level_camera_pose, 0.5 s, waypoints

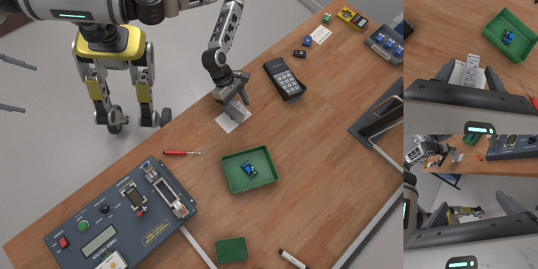R -453 632 368, 81 58 2, -24 36 -90, 110. L 174 801 404, 50 74 -45, -67 0 -75, 69. Camera 876, 5 93 36, 100 -5 0
R387658342581558502476536410110 L544700351550574455433500425069

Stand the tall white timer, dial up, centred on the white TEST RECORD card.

L541685353550574455433500425069
